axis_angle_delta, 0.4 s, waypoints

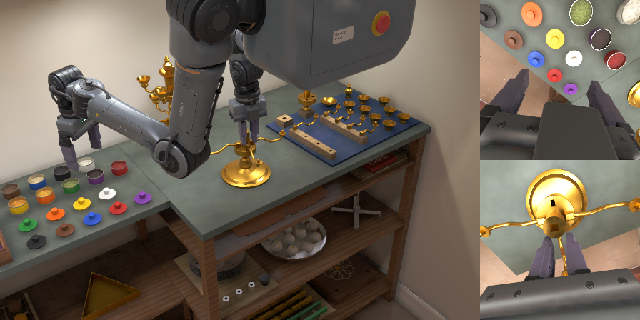R 297 -14 144, 0 -1 -100, -27 -96 0, 21. L 460 400 170, 0 0 -100, 57 -82 0, 94. Base. Camera -722 682 898, 70 -45 -56, -56 -82 -3

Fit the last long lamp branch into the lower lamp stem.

right position: 0.3 -1.5 3.6; rotation: -0.30 0.95 -0.06 0.1; gripper: 2.7
